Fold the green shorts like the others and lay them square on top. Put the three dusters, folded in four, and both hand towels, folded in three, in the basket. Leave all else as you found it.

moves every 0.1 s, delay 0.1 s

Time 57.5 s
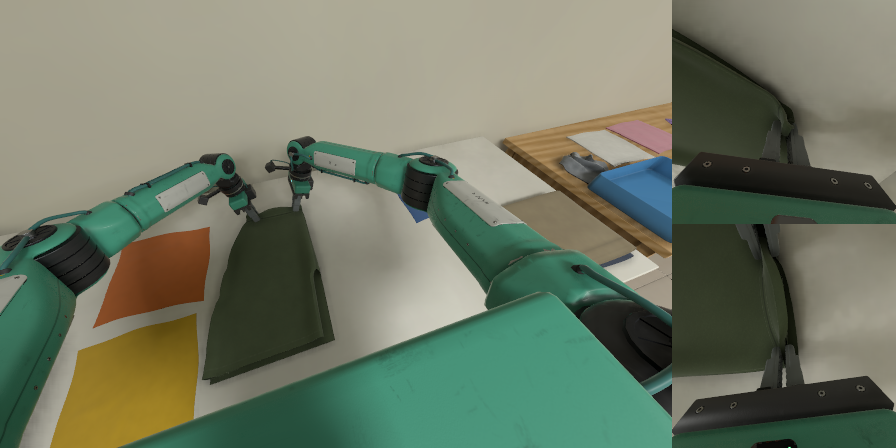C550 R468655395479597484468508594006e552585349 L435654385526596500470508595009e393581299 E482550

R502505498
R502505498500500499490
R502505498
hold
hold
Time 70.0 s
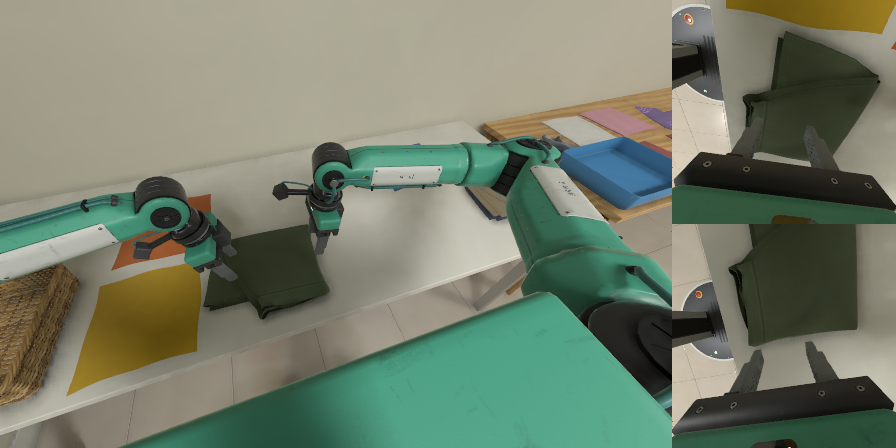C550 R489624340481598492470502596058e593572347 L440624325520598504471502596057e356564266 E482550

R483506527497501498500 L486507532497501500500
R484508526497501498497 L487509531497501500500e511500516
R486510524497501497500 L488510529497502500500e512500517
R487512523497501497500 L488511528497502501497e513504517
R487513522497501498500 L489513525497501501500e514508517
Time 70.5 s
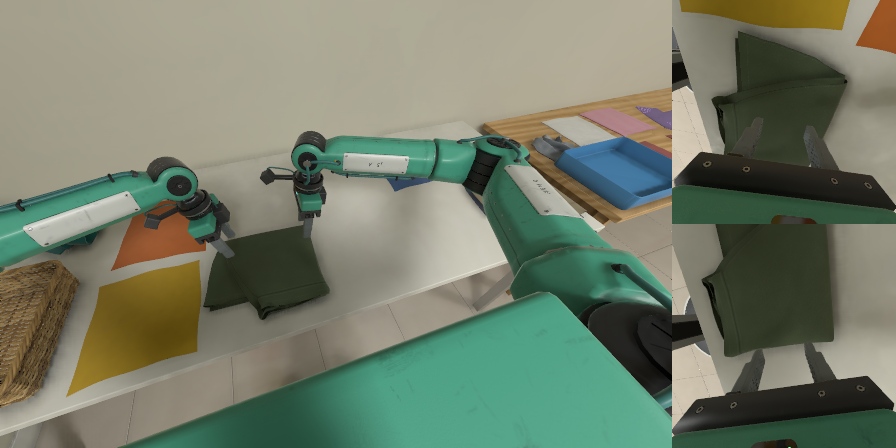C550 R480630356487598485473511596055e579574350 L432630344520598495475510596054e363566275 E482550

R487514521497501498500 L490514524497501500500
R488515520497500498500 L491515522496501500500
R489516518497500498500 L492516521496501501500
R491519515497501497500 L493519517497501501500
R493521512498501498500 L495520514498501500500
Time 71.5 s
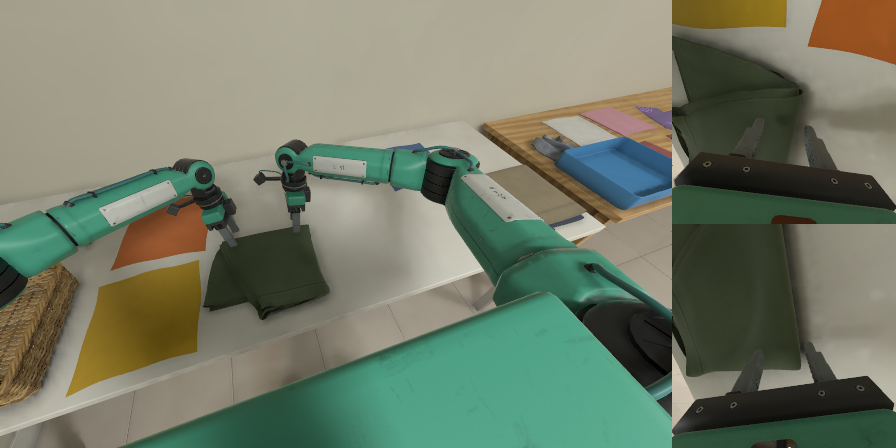C550 R472646369493597476475522594055e562581350 L426645359519597484478520595054e374574286 E482550

L501499499501500500500
hold
hold
R500502498 L500503498
R501507498 L500507497
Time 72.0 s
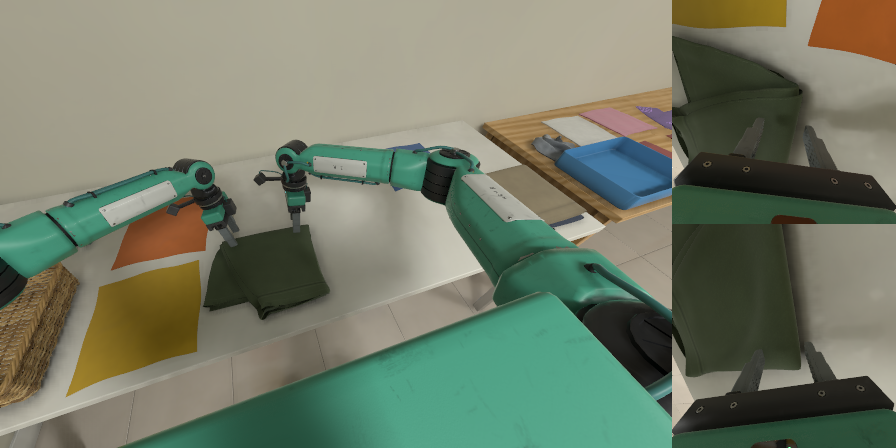C550 R471646369493597476475521594055e562581350 L426646359519597485478520595054e374574286 E482550

R501511497 L500510496
R501513497 L500512497
R501513498 L500511498e504504503
R501511500 L501510498
R501508500 L501507499
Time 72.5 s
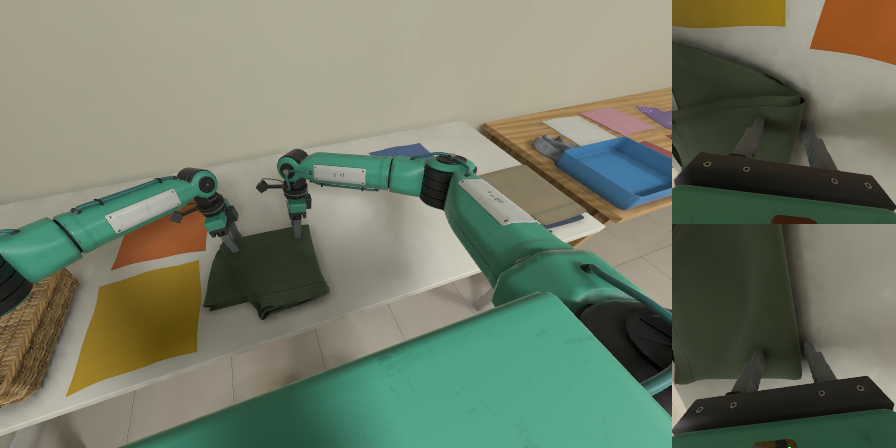C550 R472652369493597476475522594055e562584349 L426652358519597484478520595054e374577286 E482550

R501506499 L501505499
R500503499
hold
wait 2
R501501499
R501502499500500500488 L500503499499500500490
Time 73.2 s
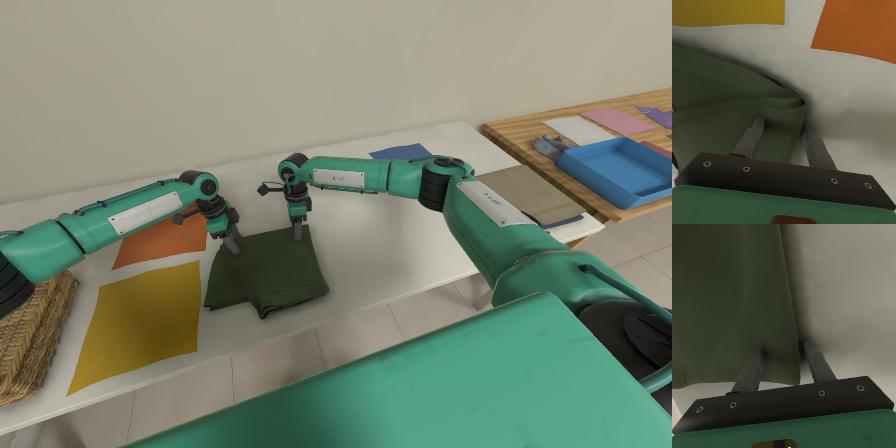C550 R472655369493597476475521594055e561585349 L426653358519597485477519596054e375577286 E482550

R501502498 L501503498
R501502496500500500489 L501502496500500500488
R501501495 L502502494
R502500494500500500490 L502501494499500500490
R502500494 L502501494
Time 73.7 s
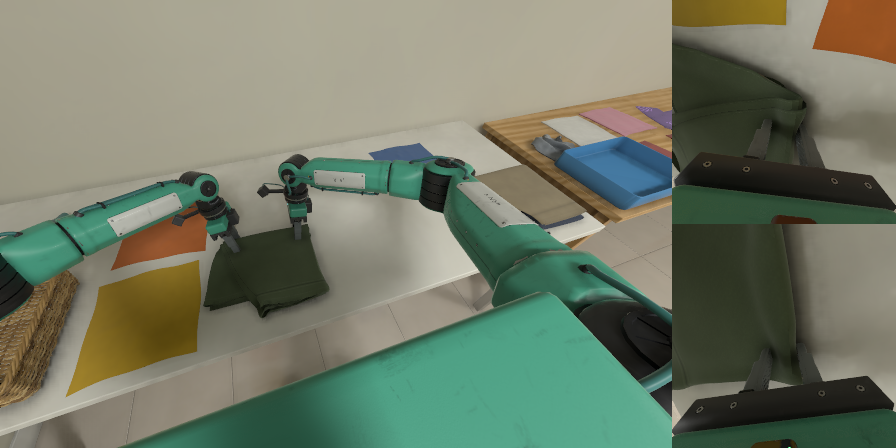C550 R472655368493597476475521594034e562585349 L426654357519597485477519595034e374577285 E482550

R502501495499500500490 L501501494500500500490
R502501495499500500490 L501501494500500500490
R502502495500500500492 L501502494500500500491
R502502496500500500492 L501502494500500500492
R501502496500500499494 L501503494500500500495
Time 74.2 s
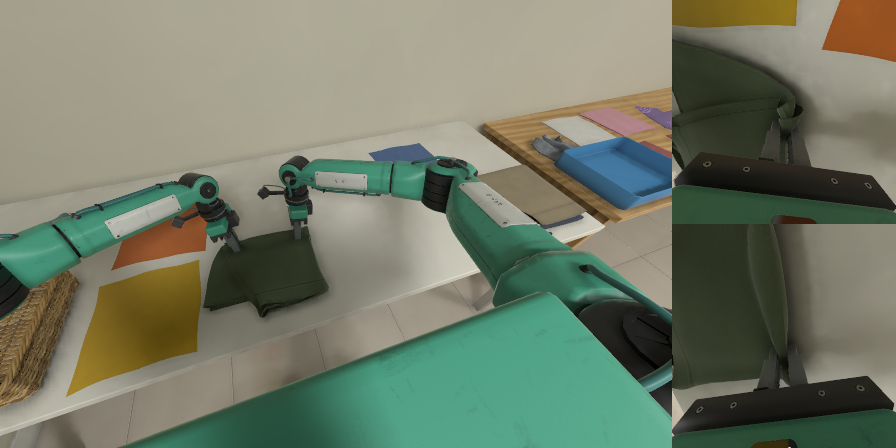C550 R472655366493597476475521594011e563586349 L427653355519597485477520595010e373577285 E482550

R501502497500500499495 L500503496499500500495
L500503497499501500495
R501503499500500500495
R501503499500500500495 L500504498500500500500
hold
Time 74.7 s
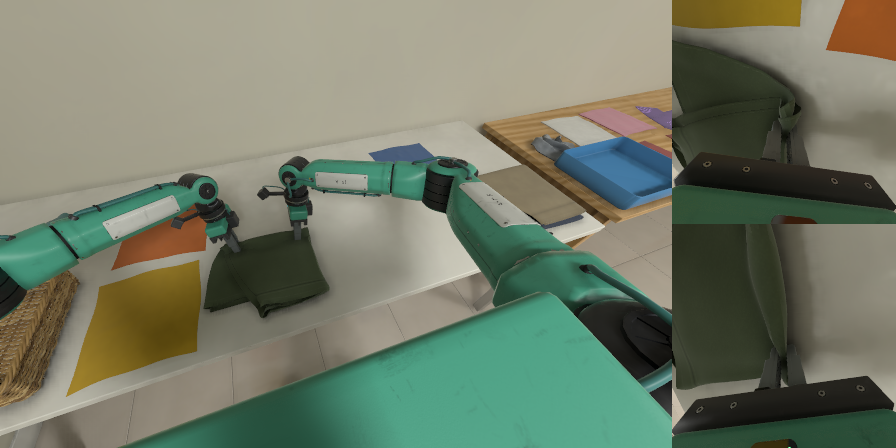C550 R472655365493597476475522594009e563586349 L427653354520597484478520595008e373577284 E482550

hold
hold
hold
R502495496 L500497494
R503486492501500500500 L501488491500500501500
R504477489 L503479488501500501500
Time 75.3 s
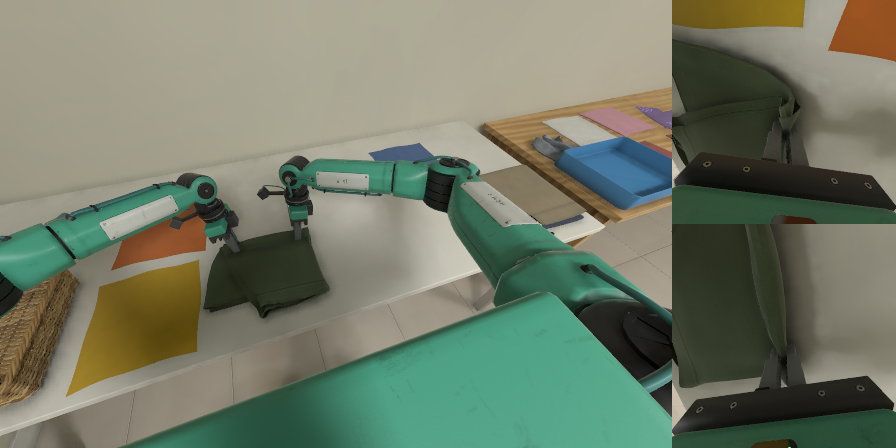C550 R473653364493597476475521594008e564585349 L427651353520597485478520595007e372577283 E482550

R505471487501499500500 L504472486e491485494
R506469486502499500500 L504470485501499501500e491483494
R505470486 L504471485501499501500
R506473485501500500500 L505472484501500501500
R506473484501500501500 L505473483501500501500
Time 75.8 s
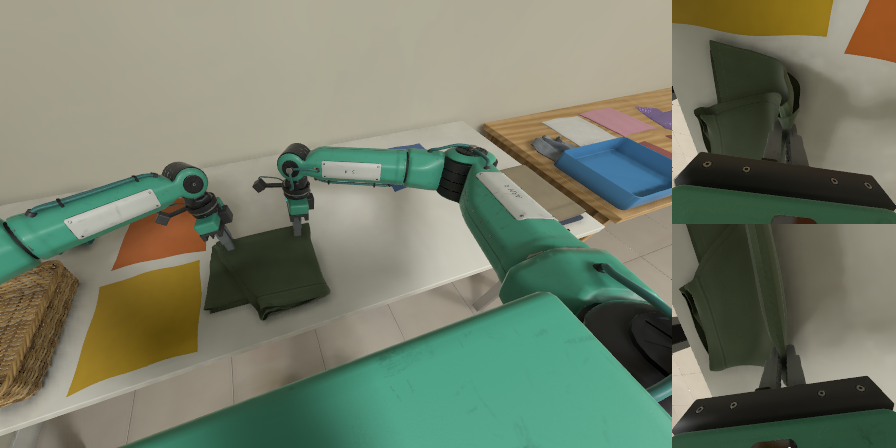C550 R475639357492598479474518595008e570579350 L429637346518598488476517596007e366570279 E482550

R507473482502500501500 L506474482502499500500
R507474480502499500500 L506474480502499500500
R507475479502499500500 L506475478502500501500
R508476479502500501500 L507476477502500501500e493486492
R508476479502500501500 L507476478502499501500
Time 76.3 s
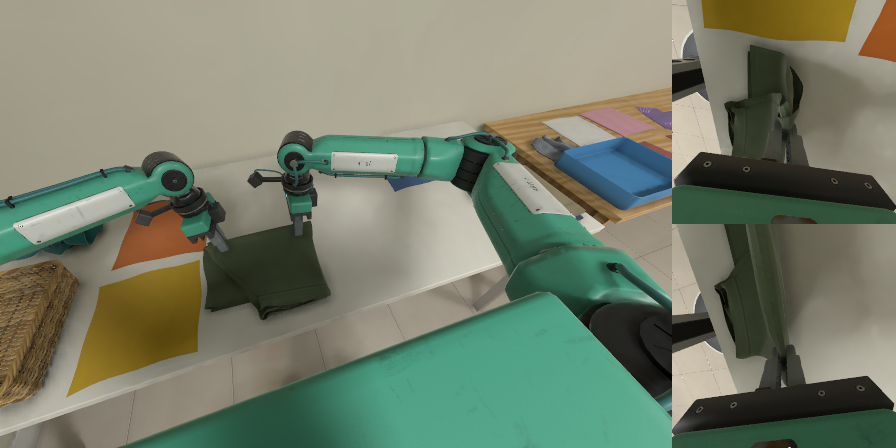C550 R478625347491598483473514595008e576573351 L433624336517598492475512596007e361564273 E482550

R508476479502499501500 L507475478
R507476479502499500500 L506475478501499501500
R507475480502500500500 L506475479502499501500
R507473482502500501500 L505474481502500501500
R506473484503500501500 L505472483502500501500
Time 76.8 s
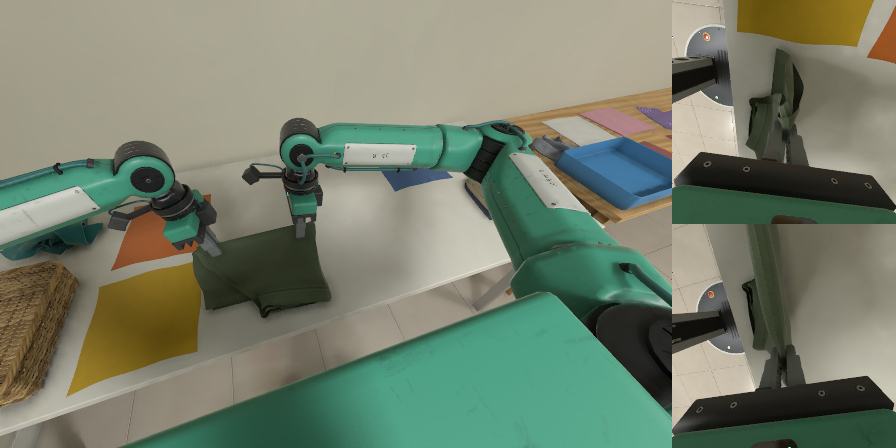C550 R482612336489599488473509596008e579567351 L436610324516599497474508596007e357557268 E482550

R506472486 L505471486502500501500
R505471487502500500500 L504471487502500501500
R505470488503500501500 L503470487502500501500e499482496
R505469488e500479501 L503470488502499501500
R504471490502500500500e498480500 L503471489502500501500
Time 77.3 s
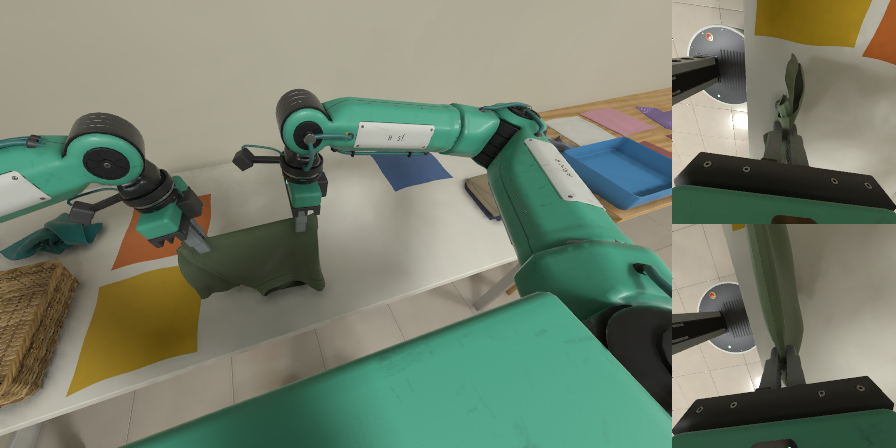C550 R484596329487599493473503596008e580559351 L439595317515599501473503596007e355549264 E482550

R503474492502500500500 L502474491502500501500
R503479494 L501479494
R503484496501500500500 L501484496500500501500
R502491498 L501491498500500501500
hold
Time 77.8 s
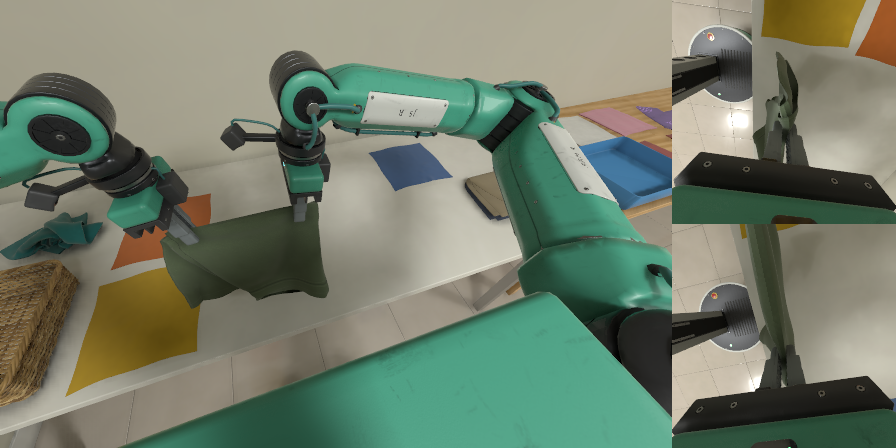C550 R485585326487599495473501596008e580551352 L440583314514599504473500596007e355543263 E482550

L500499499
hold
hold
hold
hold
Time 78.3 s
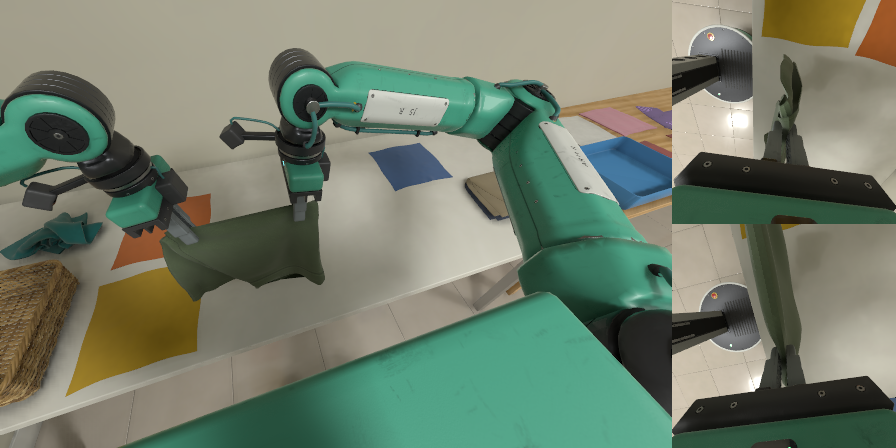C550 R485585326487599495473501596008e579550352 L440583314514599504473500596007e355542263 E482550

hold
hold
hold
hold
hold
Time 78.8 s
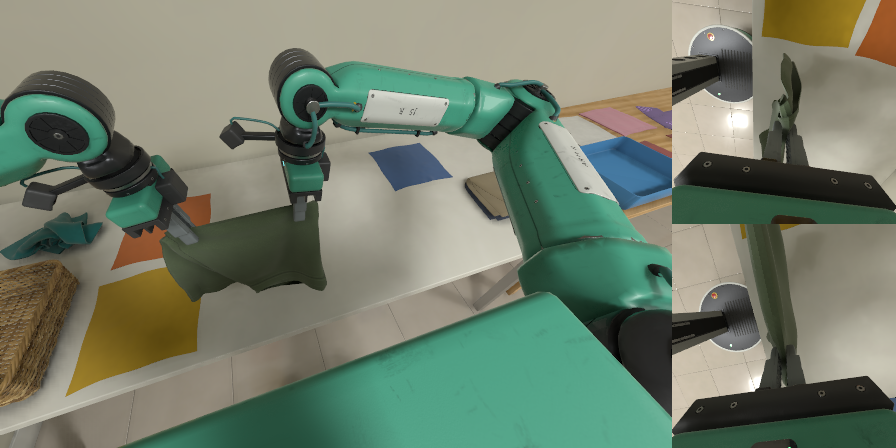C550 R485585326487599495473501596008e579550352 L440583314514599504473500596007e355542263 E482550

hold
hold
hold
hold
hold
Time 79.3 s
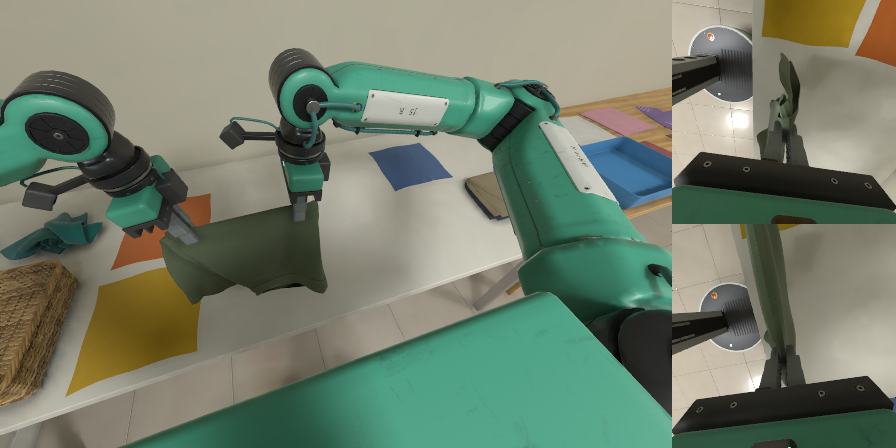C550 R485585326487599495473501596008e579550352 L440583314514599504473500596007e355542263 E482550

hold
hold
hold
hold
hold
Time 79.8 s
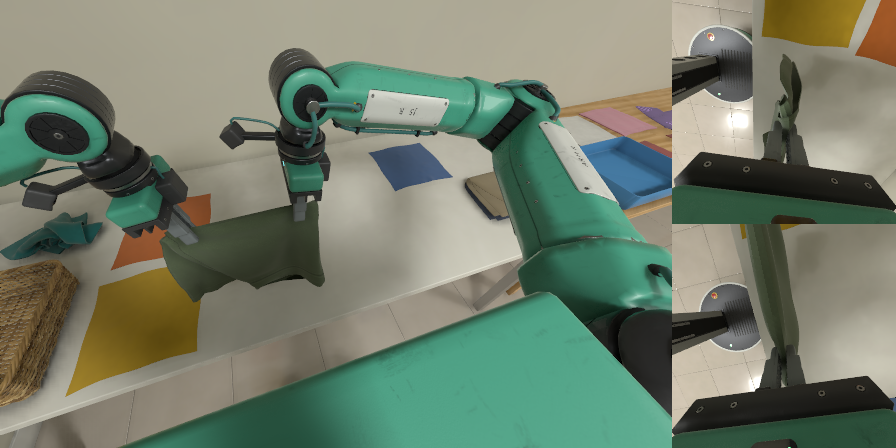C550 R485585326487599495473501596008e579550352 L440583314514599504473500596007e355542263 E482550

hold
hold
hold
hold
hold
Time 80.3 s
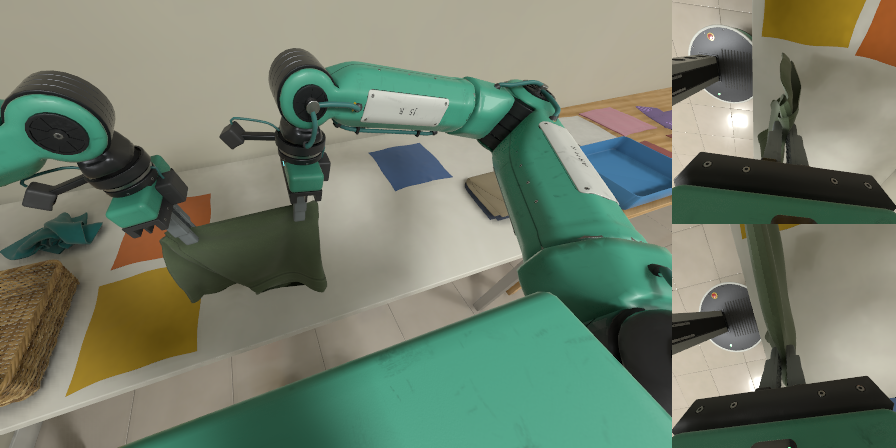C550 R485585326487599495473501596008e579550352 L440583314514599504473500596007e355542263 E482550

hold
hold
hold
B500499500
B500495500
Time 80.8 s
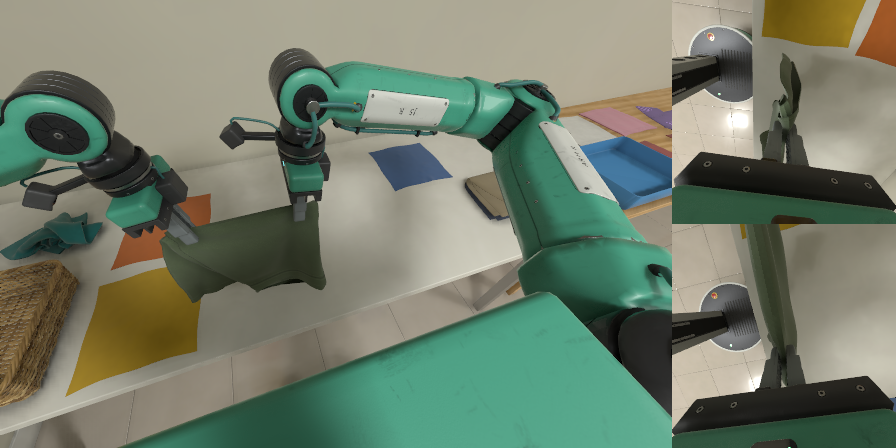C550 R485585326487599495473501596008e579550352 L440583314514599504473500596007e355542263 E482550

B499490500
B499485500
B500479500
B500474500
B499470499
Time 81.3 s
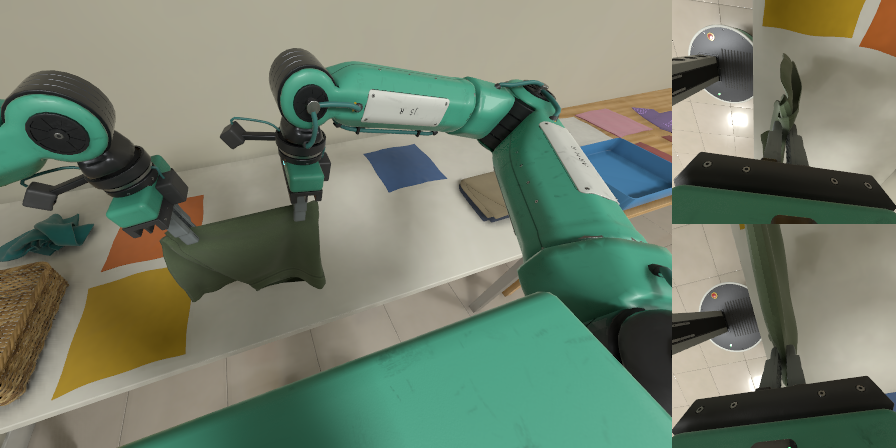C550 R485585326487599496473501596008e579550352 L440583314514599504473500596007e354542263 E482550

B498465499
B498460500
B499456500
B499452499
B498447499
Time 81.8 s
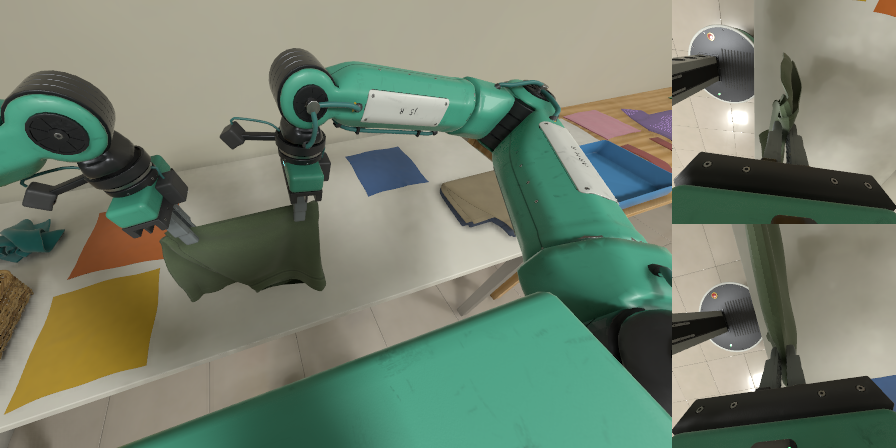C550 R485585326487599496473501596008e577550351 L440583314514599504473500596007e353542263 E482550

B498444499
B498441499
B498438499
B498435500
B498433500
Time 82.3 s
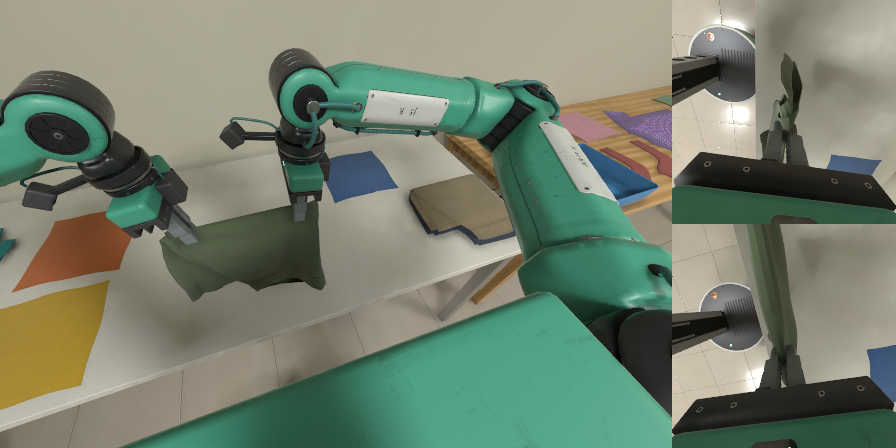C550 R485585326487599495473501596008e576550351 L440583314514599504473500596007e352542262 E482550

B498431499
B498429499
B498428499
B497427499
B497427499
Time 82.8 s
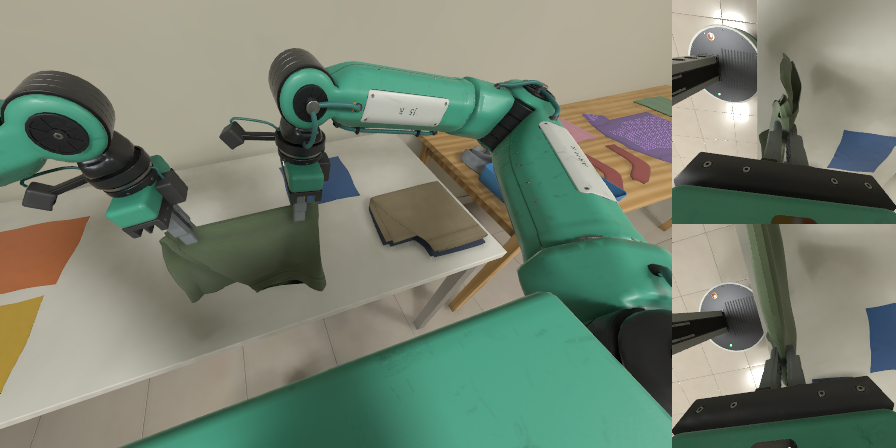C550 R485585326487599495473501596008e576550351 L440583314514599504473500596007e351542262 E482550

B498427499
B498427499
L499499500 B498428499
B498429499
B498430499
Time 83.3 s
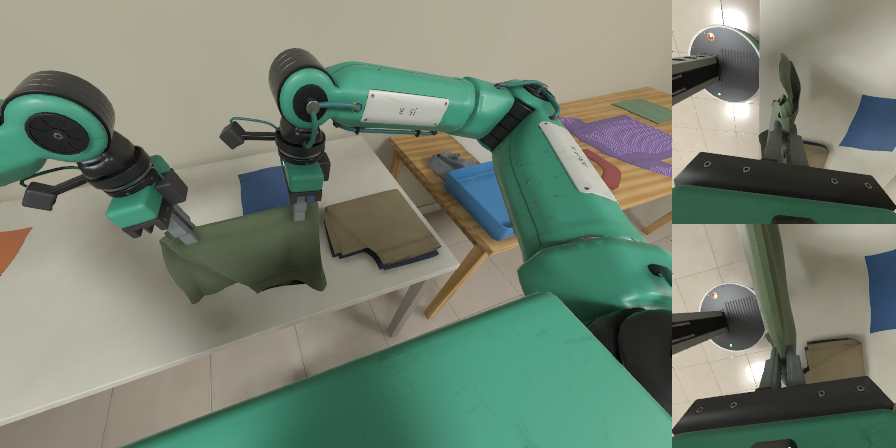C550 R485585326487599495473501596008e575550350 L440583314514599504473500596007e351542262 E482550

B498432499
B498434499
B498436500
B498439500
B498443499
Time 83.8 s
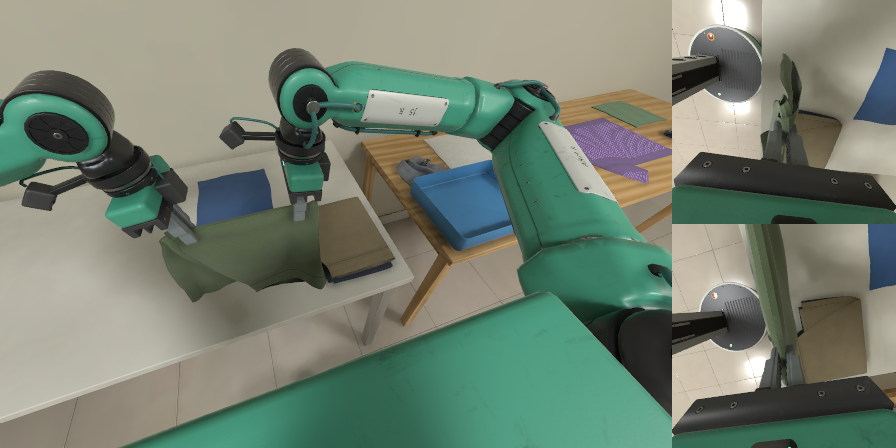C550 R485585326487599495473501596008e576550351 L440583314514599504473500596007e351542262 E482550

B498446499
B498450499
B498454500
B499458500
B499462500
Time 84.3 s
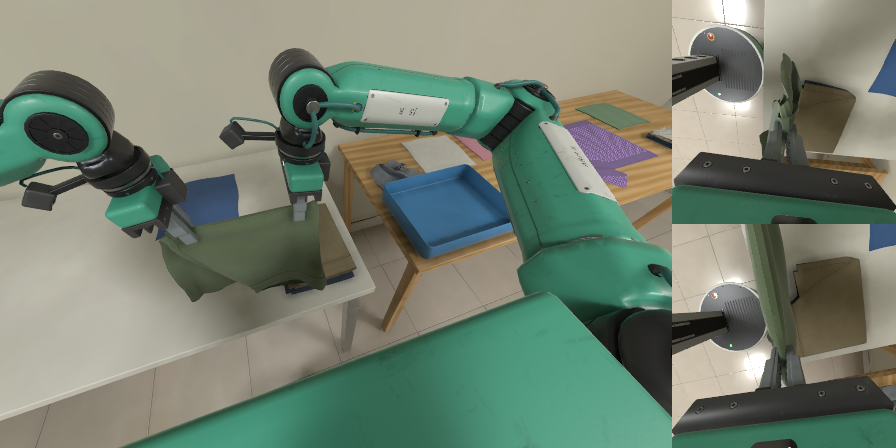C550 R485585326487599495473501596008e577550351 L440583314514599504473500596007e352542262 E482550

B499467499
B499472499
B499477500
B499483500
B500488500
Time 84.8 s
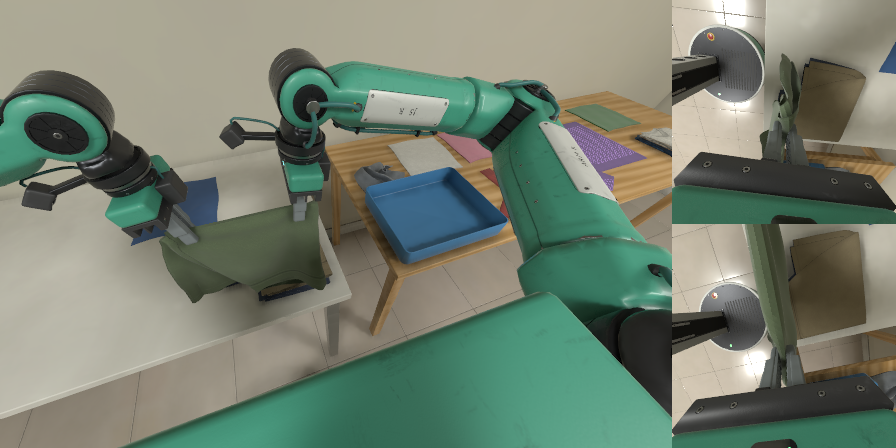C550 R485585326487599495473501596008e578550351 L440583314514599504473500596007e353542263 E482550

B500493500
hold
hold
R500499498 L500499498500500500500
hold
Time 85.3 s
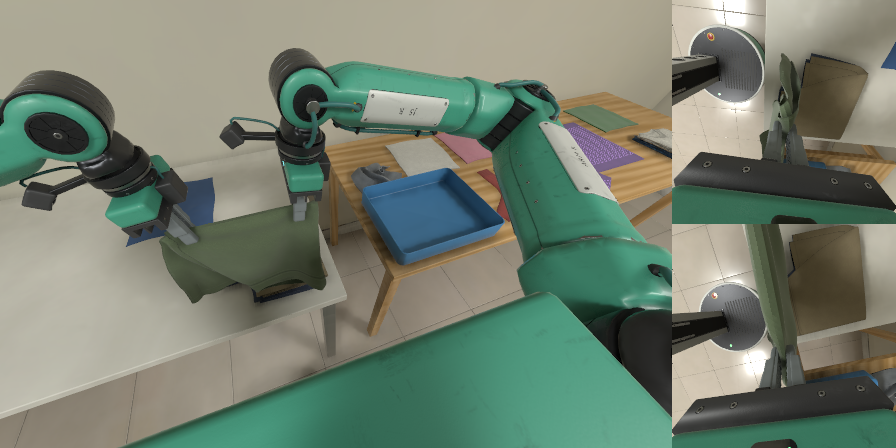C550 R485585326487599495473501596008e580550352 L440583314514599504473500596007e355542263 E482550

hold
L500499500
hold
hold
hold
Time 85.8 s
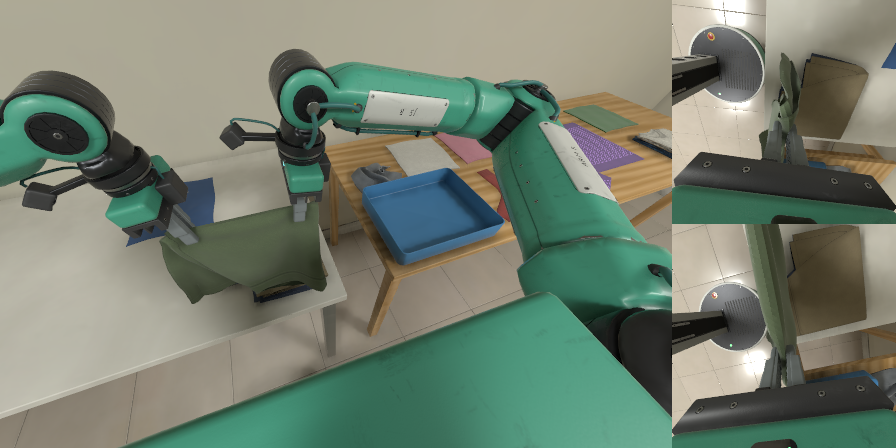C550 R485585326487599495473501596008e579550352 L440583314514599504473500596007e355543263 E482550

hold
hold
hold
hold
hold
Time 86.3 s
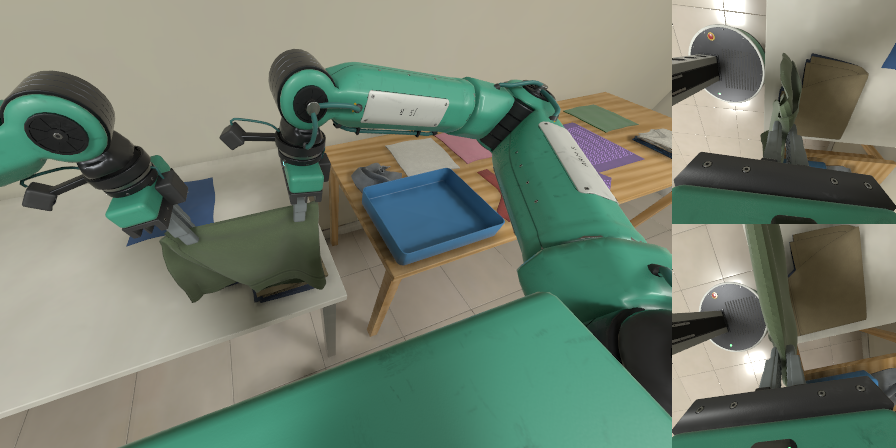C550 R485585326487599495473501596008e579550352 L440583314514599504473500596007e355543263 E482550

hold
hold
hold
hold
hold
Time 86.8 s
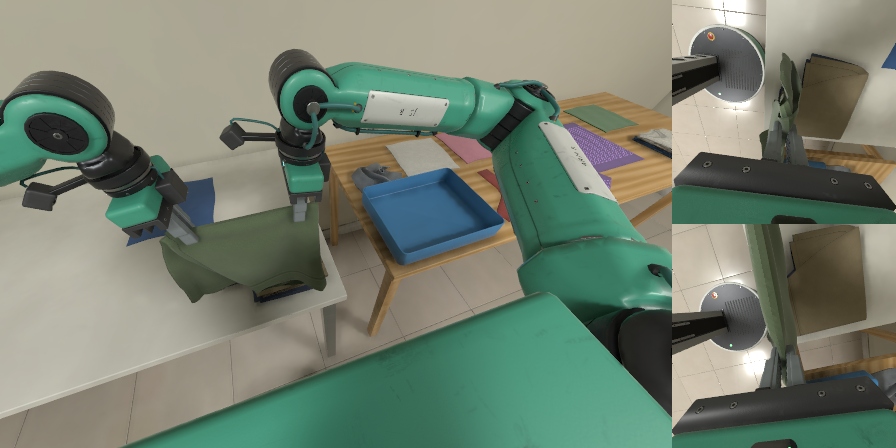C550 R485585326487599495473501596008e579550352 L440583314514599504473500596007e355543263 E482550

hold
hold
R499504502500499500500 L499504500500499500500
R497509504 L497510502500498501500
R495513507501498500500 L495514504500497501500
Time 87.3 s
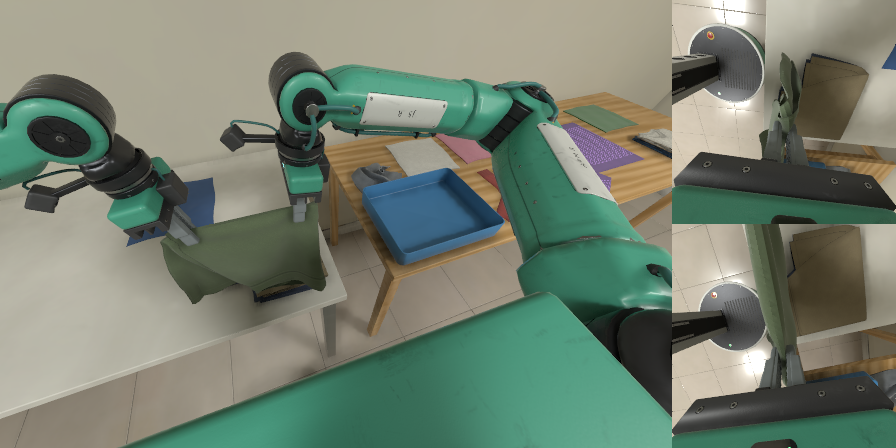C550 R484586326487599495472501596008e579551352 L439585314514599504472500596007e355543263 E482550

R495516510 L495516507
R495517511500499500500 L495517509499499500500
R496516512498499500500 L496517511
R496516514497499499500 L496516513498500499500
R496515515496500499500 L496515514496500499500
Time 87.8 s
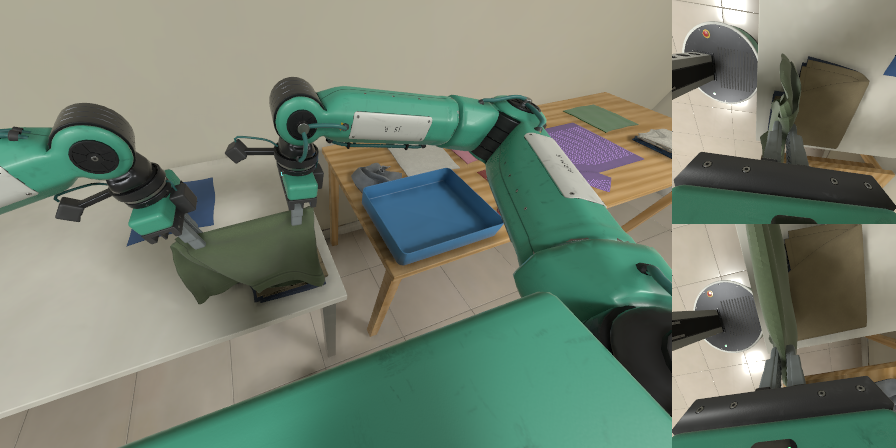C550 R482595332487599494470502595008e578556352 L437594319514599503470501595007e355548263 E482550

R496515514496500499500 L495515514496500499500
R496515514496500499500 L495515514496500499500
R495515514496499499500 L495515514496500499500
R495515514497499499500 L495515515496500499500e506506510
R495515514497500498500 L495515515497500499500
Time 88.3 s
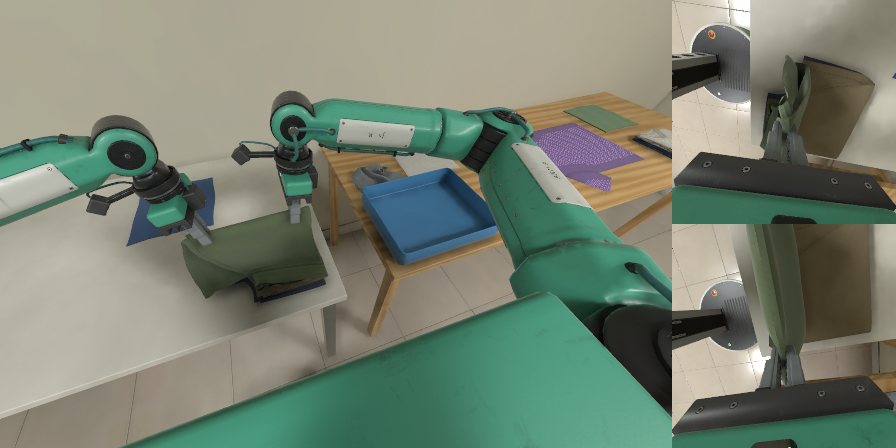C550 R479604340490598486469510594008e577562352 L434603327517598495470510595007e356553267 E482550

R496515514496500498500 L495514514497500499500
R496514514496500499500 L495515514496500499500
R495513514496500499500 L495514514496500500500
R495514514496499499500 L495514514496501500500
R496514514496499499500 L495514514496501499500
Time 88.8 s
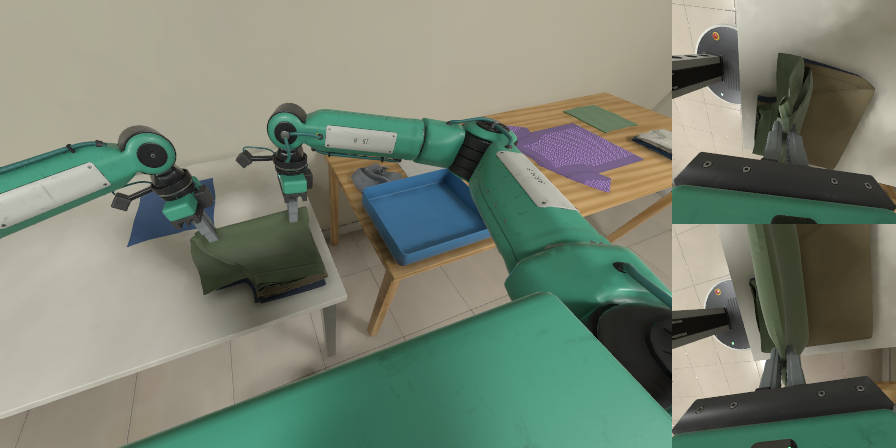C550 R476613348493597478469519593008e573567352 L431612335519597487471518594007e360558272 E482550

R496514514496500499500 L496513514496500499500
R495514514496500499500 L495513514497500499500
R495514514497500499500 L495514514497500499500
R495513514497500499500 L495514514496500499500
R496513514496500499500 L495513514496500499500
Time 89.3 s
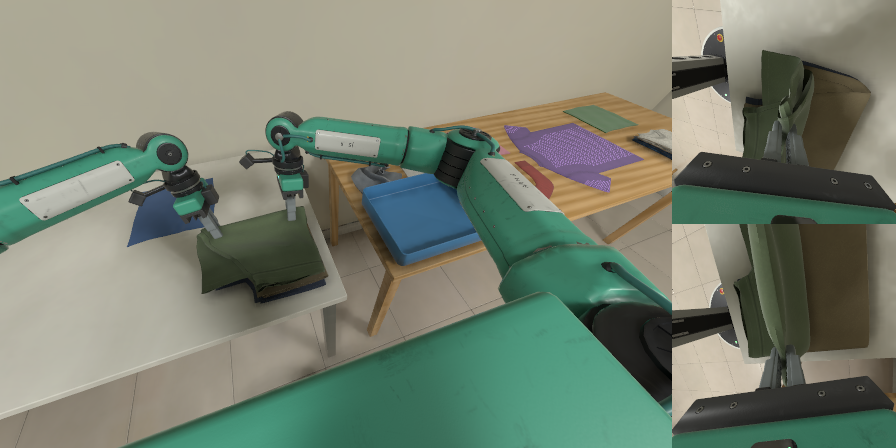C550 R473622356495596471469526591008e567571352 L428620343522596480472526593007e364563277 E482550

R496513514496499499500 L495513514496500499500e511505512
R495513514496499499500 L496513514496500499500
R495513515496500498500 L495513514496500499500
R495513515496500498500 L495513514496500499500
R495514514496500499500 L495514514496501499500
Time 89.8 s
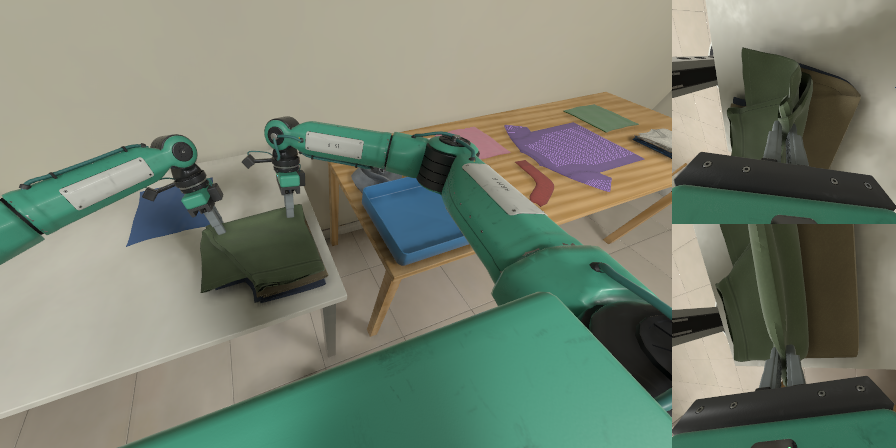C550 R470629365498593463470535589008e559574351 L425628351524593472473534590007e370566284 E482550

R496514514497500499500 L495513514496501499500
R496513514497499499500 L495512514497500499500
R496512512497499499500 L496512513497500499500
R496510511497500499500 L496511511497500499500
R497507509497500499500 L497507509497500500500
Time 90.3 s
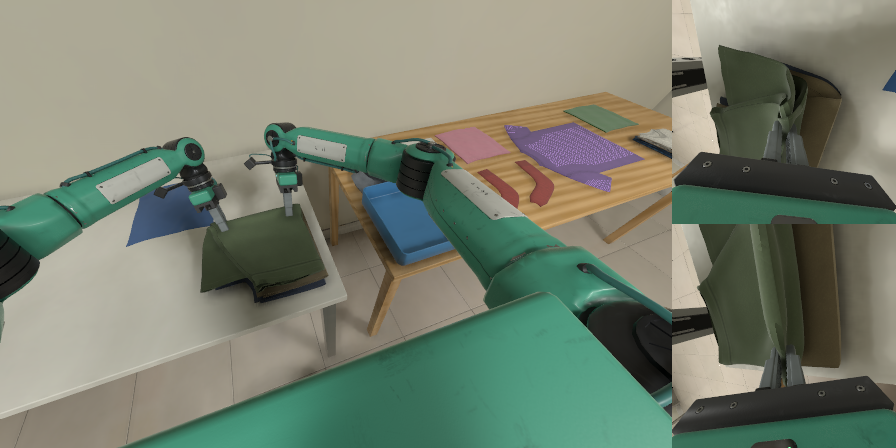C550 R467637373501590456470542586008e549577350 L423635359527590465475541588007e379571290 E482550

R498505506 L498504506
L500502502
hold
hold
L500499499
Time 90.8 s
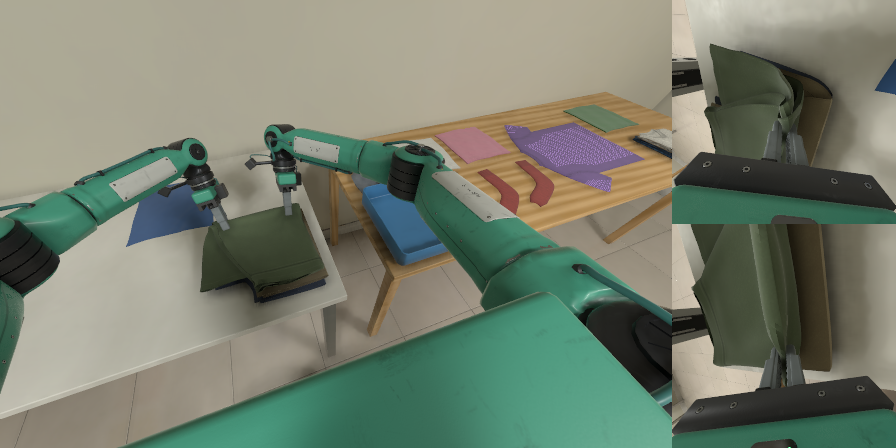C550 R467639375501589455470543585008e544578349 L422637362527589463475543587007e383572294 E482550

hold
hold
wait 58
R500499501500500500515 L500499501500500500516
R499498504500500500533 L499498504500500500534
R498494509 L497494508
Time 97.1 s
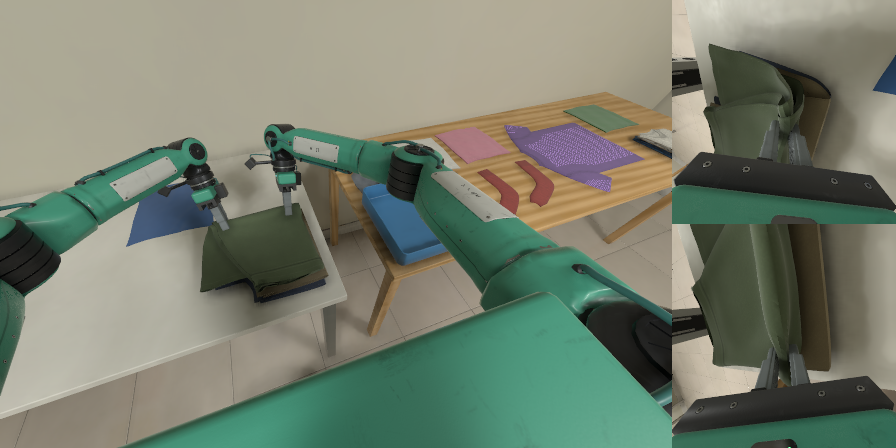C550 R466639376501589455470544585026e543578349 L421637363527589464475543587024e383572294 E482550

R497490513500500500512 L495489513500501500513
R495484514 L495483515
R496479514 L495478514500500500500e518488515
R499477509 L495478508e511488509
R503478503501499501500 L496479501501499501500e501488502
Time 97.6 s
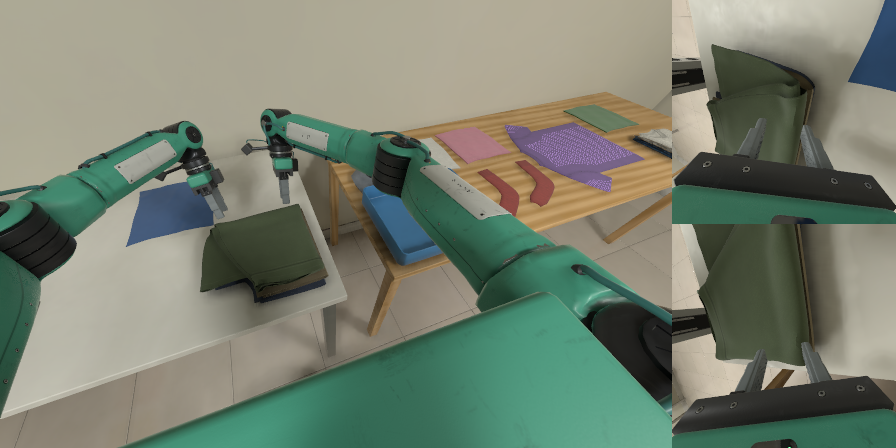C550 R464631384501589454470544585049e535573348 L419630370527589463476544587048e389568298 E482550

R507479500503497502500 L496480497503498502500e493489498
R510479500505495503500 L495479496504497502500
R513479500506493504500 L494480495505496503500
R515479500508492505500 L492481494506495504500
R518478499509491507500 L491480494507494504500
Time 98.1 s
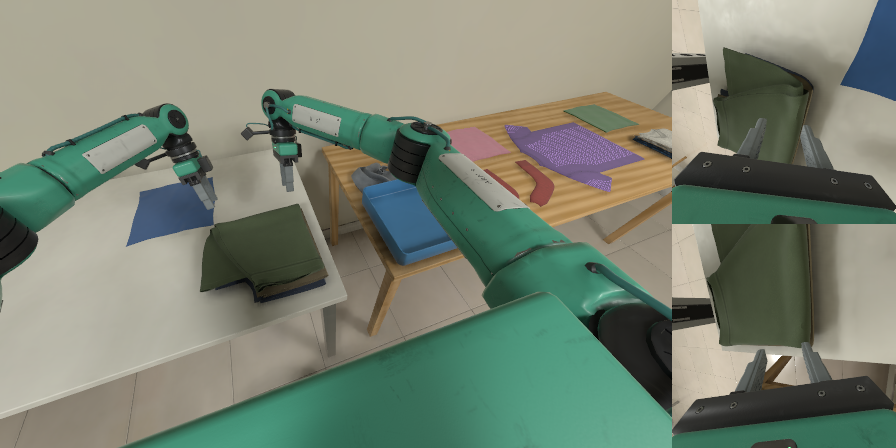C550 R469620385500593462460535585049e543567351 L415619369525592471469536588048e383562295 E482550

R520478499510489507500 L490480492508493504500
R521480498510489507500 L490481492509493504500
R520482497509490507500 L491483492508494504500
R517486496507492506500 L493488493506495504500
R513490497506494504500 L495491494505496503500
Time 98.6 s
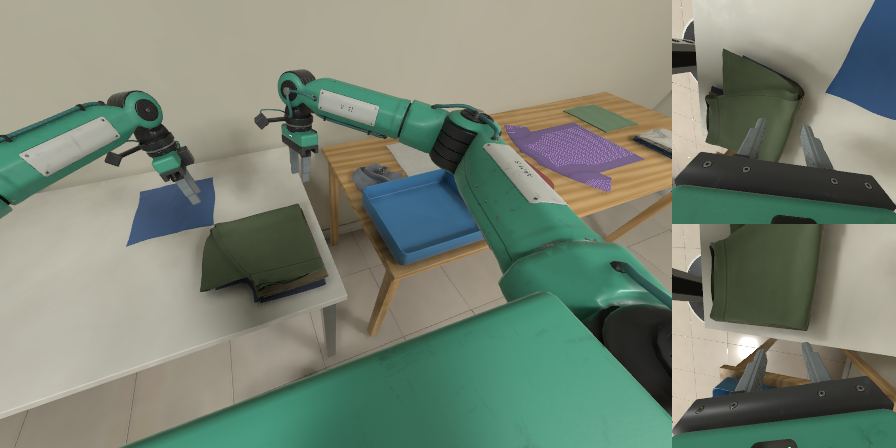C550 R479609384493598479441513580049e564563353 L410609365519597488456520588048e370556285 E482550

R507495498503496502500 L497495496
hold
hold
hold
hold
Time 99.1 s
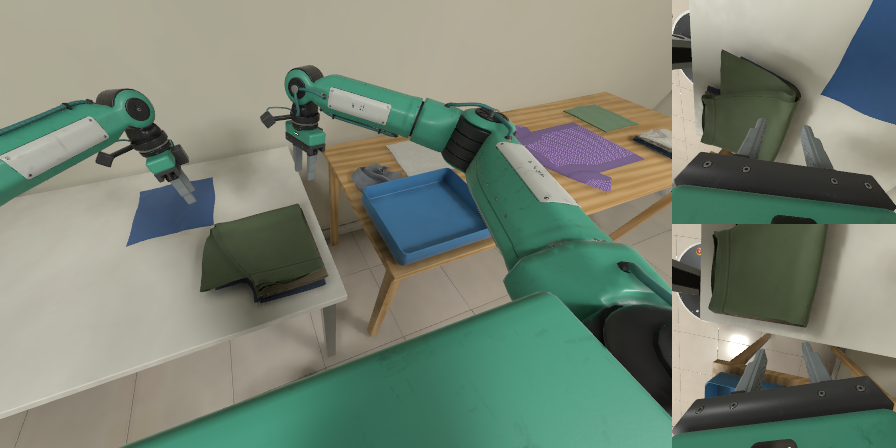C550 R481608384491598482437508577049e570562353 L408608364518598491454516587048e367554281 E482550

B502504500
B507512500
B512521500
B516530501
B520538501
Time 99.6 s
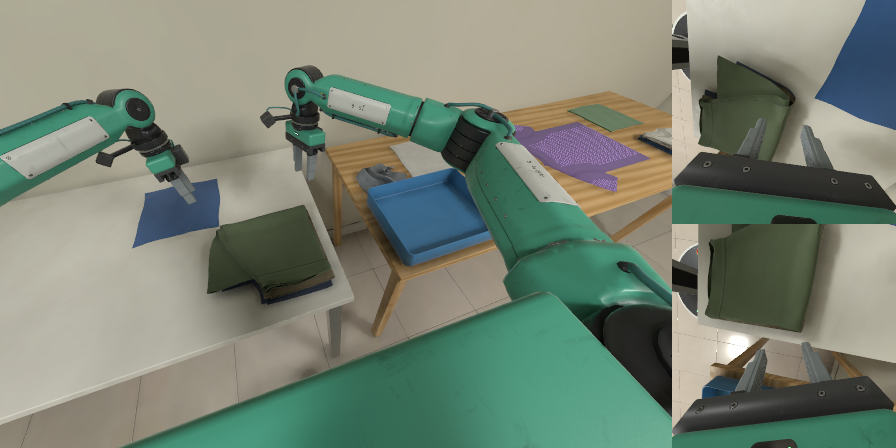C550 R481608384491598482437508577049e570562353 L408608365517598491454516587048e368555281 E482550

B524544501
B527549502
B529554502
B531557501
B532559501
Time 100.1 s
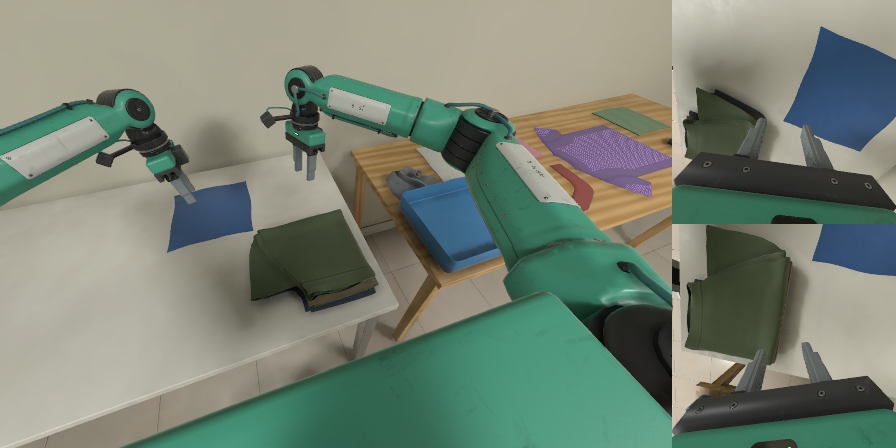C550 R481608384491598482437508577049e573562352 L408608364518598491454516587048e371554281 E482550

L500499499 B532559502
B531558502
B530555502
B528551501
B525546501
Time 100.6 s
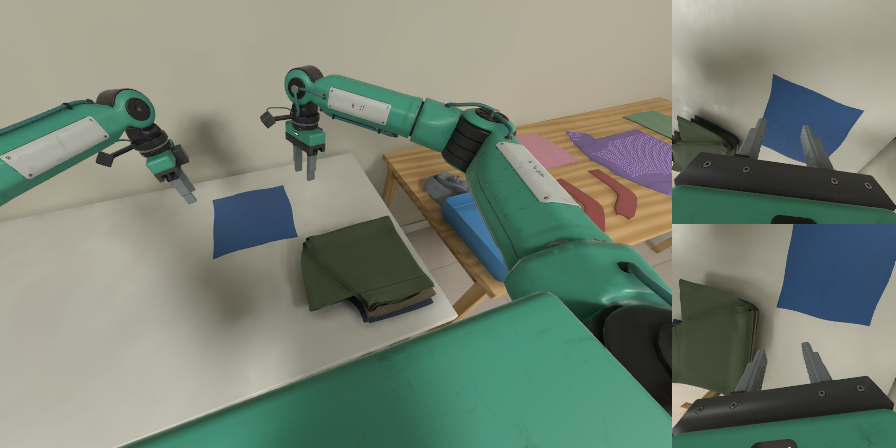C550 R481608384492598482437508577049e573562352 L409608364518598491454516587048e371554281 E482550

B522540501
B518533501
B513525501
B509516501
B504507500
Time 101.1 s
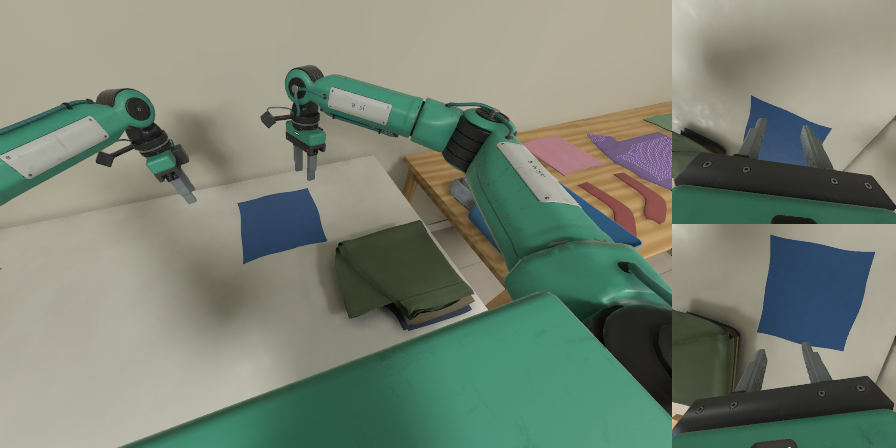C550 R482608384492598482437509577049e572562352 L409608364518598491454516587048e370554281 E482550

hold
hold
hold
hold
hold
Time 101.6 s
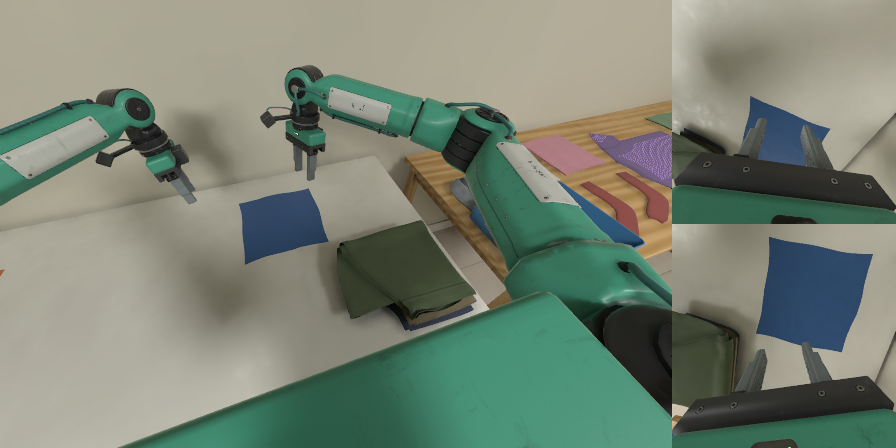C550 R481608384491598482437508577049e569562353 L408608364518598491454516587048e367554282 E482550

R500499499
hold
hold
hold
hold
E514499
